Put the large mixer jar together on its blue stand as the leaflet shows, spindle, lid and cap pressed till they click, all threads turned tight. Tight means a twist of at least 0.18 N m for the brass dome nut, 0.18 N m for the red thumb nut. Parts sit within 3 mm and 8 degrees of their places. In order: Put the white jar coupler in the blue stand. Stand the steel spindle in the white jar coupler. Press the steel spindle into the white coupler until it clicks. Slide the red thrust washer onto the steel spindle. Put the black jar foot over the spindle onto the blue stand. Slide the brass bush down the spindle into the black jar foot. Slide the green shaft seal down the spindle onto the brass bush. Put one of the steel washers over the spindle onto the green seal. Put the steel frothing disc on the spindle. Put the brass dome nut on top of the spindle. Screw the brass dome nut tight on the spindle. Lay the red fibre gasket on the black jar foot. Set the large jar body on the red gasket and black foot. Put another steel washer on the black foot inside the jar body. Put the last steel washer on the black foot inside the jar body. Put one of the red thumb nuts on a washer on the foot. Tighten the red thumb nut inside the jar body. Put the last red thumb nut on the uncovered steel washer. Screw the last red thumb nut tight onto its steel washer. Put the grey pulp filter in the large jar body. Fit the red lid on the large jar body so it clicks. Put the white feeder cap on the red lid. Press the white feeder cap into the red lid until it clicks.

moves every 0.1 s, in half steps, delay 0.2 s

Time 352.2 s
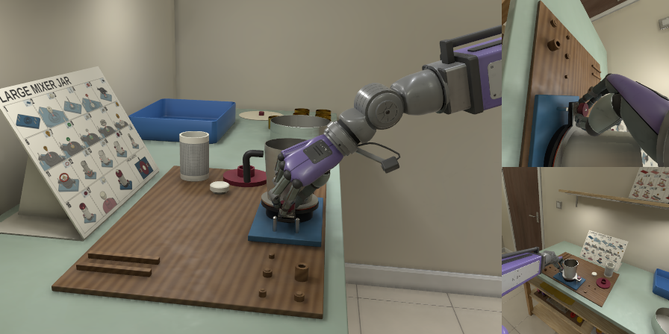C517 R520578457468586540422501437020t516530621i524565623m506565622r492529572l483531563e579526460

R495498498500564500500r500499496l500500498
R493498499500582500500
R490496502501600502500
R489496505501606502500t503517494r500501498
R491496504501598502500t503514495i498492498m500495498
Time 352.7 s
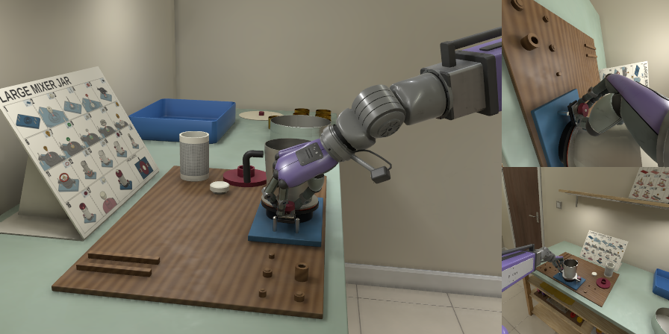C517 R519578457491586550402502480020t514530622i525564623m506565622r492528567l484531557e574526447

R497498503503560501500t501505498i499497499m500498499r500500499
R501498502502514499500t500501500i500501500m500501500r500499501
R507498501499464498500t501500500
R509498500499426498500t501500500i500501500m500501500
R513498501500404500500t500499500i500501500m500501500
